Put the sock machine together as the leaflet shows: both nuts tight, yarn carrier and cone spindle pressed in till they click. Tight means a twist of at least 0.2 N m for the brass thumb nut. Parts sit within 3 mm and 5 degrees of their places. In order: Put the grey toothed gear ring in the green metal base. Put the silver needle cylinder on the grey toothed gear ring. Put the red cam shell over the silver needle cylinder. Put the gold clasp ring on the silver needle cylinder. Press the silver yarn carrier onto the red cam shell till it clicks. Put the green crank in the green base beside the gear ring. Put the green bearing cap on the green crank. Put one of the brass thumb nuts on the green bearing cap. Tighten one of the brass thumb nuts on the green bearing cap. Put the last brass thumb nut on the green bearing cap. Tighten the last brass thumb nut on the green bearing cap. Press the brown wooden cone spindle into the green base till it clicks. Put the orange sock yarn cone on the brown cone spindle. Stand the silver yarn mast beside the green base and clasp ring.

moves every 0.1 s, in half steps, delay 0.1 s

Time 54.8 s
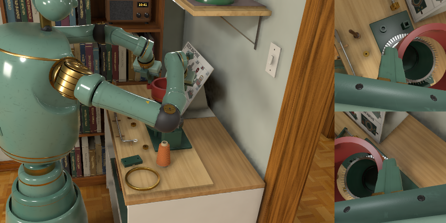C529 R526658595525576560593498463000e504639494 L489660610515586549594503466000e432615636

R479506507503492507500 L500502496502498499500
R481502506
R482498504502496505500
hold
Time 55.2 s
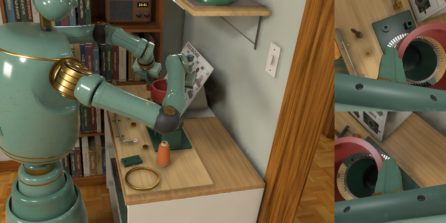C529 R526661596522576561594501465000e503640494 L489661610512586550595505468000e432615635

hold
R483498506 L504498498
R483502506501498502500 L504504498498502496500
R482508504 L504510500e498524505
R482512504 L504512498
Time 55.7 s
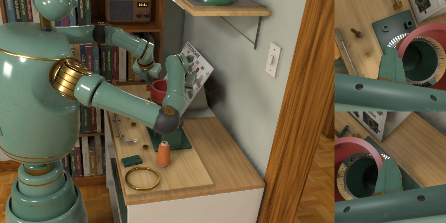C529 R525662596523576560593500464000e503640494 L489662610513586549594505467000e432616636

R485514505 L503514497
R485514505 L503514497
R484514503 L504514498
R484512503 L504512498
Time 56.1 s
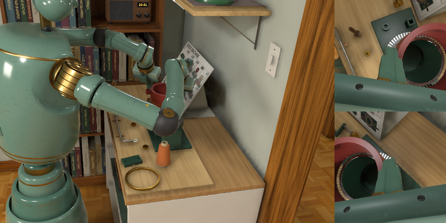C529 R525666596523576560593500464000e503642493 L488666610513586549594505467000e432620636

R485508505 L505508496
R485502505 L505504496
R485498505
hold
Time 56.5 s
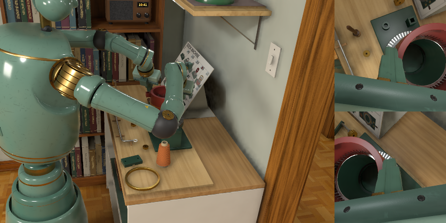C529 R525669596523576560593500464000e502644493 L488670610513586549594505467000e432623636

hold
R485502505 L504502498
R485510505 L504510498
R485524505 L505522496
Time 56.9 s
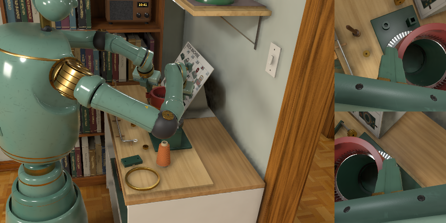C529 R525670596523576560593500464000e502644493 L488671610513586549594505467000e432623636

R484534503 L505534496
R484542503 L503542497
R485542505 L503542497
R485540505 L503540497e495542494
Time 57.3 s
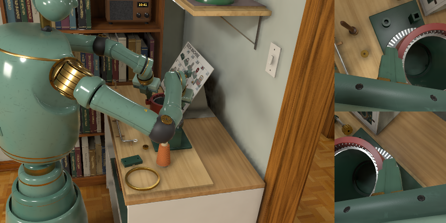C529 R525679596523576561593500465000e500648492 L488680610513586549594505467000e431629636

R485534505 L505534496
R485526505 L505526498
R484518503 L504516498
R482508504 L503506497
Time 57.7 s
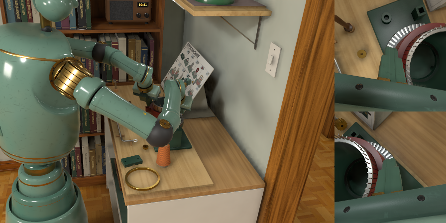C529 R525687596523576561594500465000e499651492 L488688610513586549594505467000e430637635

R485502505 L505502496
hold
hold
R488502503 L501502497
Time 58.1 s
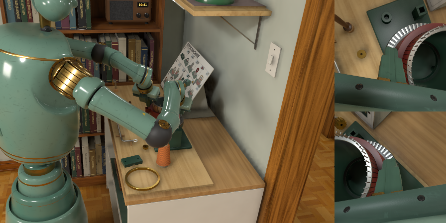C529 R525688596523576561593500465000e498652492 L488688610513586549594504467000e430638634

R494500501 L496500500
R503494497501498502500 L490488502500500500500
R512482492499502498500 L488470503
R513458485497506499500 L496452500503512497500
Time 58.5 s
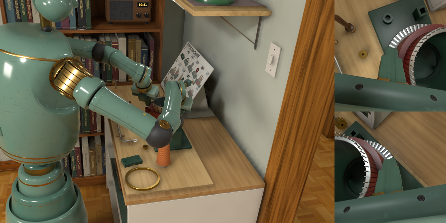C529 R526687595522576561594501465000e498652491 L487687611513586549594504467000e430637636

R504440474495514504500 L506440495506526493500
R487440453489532509500 L519442489508542490500
R476448432482550515500 L528450480510554489500
R469456422481558517500 L532458479511556486500
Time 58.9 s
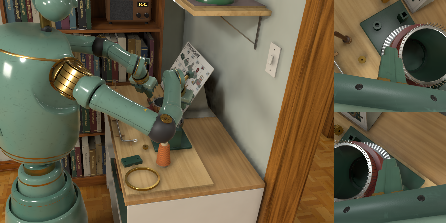C529 R525675587529580552586503448000e500645489 L490675609530583548584501445000e429632639

R466458416480562518500 L535458475512558483500
R467458418480560518500 L533460476511556486500
R468460425480556518500 L529464478511550486500
R474470444484542514500 L521472484508538490500
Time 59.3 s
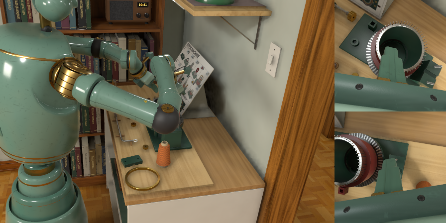C529 R518666569535590526554503416000e503635485 L497666603556575536553501415000e427635643

R483480464488528508500 L513482490504524494500
R491490480 L506490495503512497500
R497496493496504502500
R499500498 L497500499499500498500
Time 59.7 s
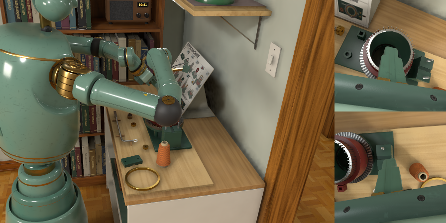C529 R515663563534593514538500408000e504628485 L500663601564571529539502408000e426635645

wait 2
L500498500
hold
B499500497
B497501486
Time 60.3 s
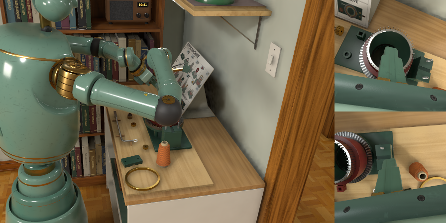C529 R515663563534593513538500407000e504627485 L500663601564571529539502408000e425635645

B494503470
B490504455
B488505444
B486506436
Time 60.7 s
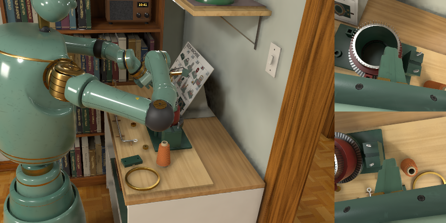C529 R513663550535593510530499405000e495627474 L501663590566571523531502405000e431635640

B485507433
B485507433
B487506436
B488505444
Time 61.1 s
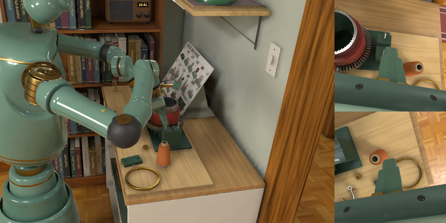C529 R504663522536593503510500401000e472627451 L500663564570571509512502401000e442635627

B490504456
B494503470
B497501487
hold
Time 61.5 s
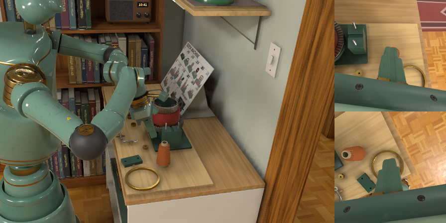C529 R495663504536593498496500400000e453627438 L497663545570571500498502400000e448635617

hold
hold
R497510497 L497510497
R496526495 L496528495
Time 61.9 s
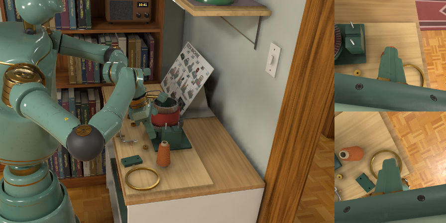C529 R495663503536593498496500400000e452627438 L497663545570571499497502400000e448635616

R491548491 L491550491
R488568488 L487568486
R486580484 L486580484
R485586482502502499500 L485588482499502498500
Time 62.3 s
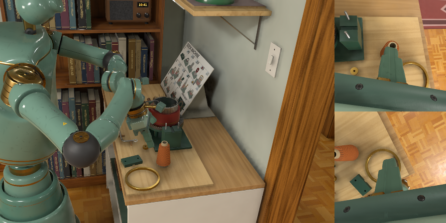C529 R493673502536593498496499400000e449632436 L495674543570571500497502400000e446641615

R484590485 L485590482
R484588485 L486588484
R484584485 L486584484
R487576486 L486574484500502500500
